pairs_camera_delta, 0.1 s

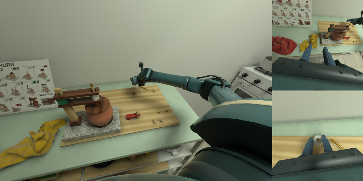R -5 -62 766, -31 10 95, 91 -26 32, 29. L -434 52 141, 4 12 99, 100 4 -4, 36. Base. Head -32 39. Camera 519, 0 -78 -63

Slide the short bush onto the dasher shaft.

R: position x=-16 y=-9 z=-54 rotation rx=-0.3 ry=-5.8 rz=-4.9 grip=-29 | L: position x=+0 y=+0 z=+0 | base forward=+0 left=+0 turn_left=+0.0
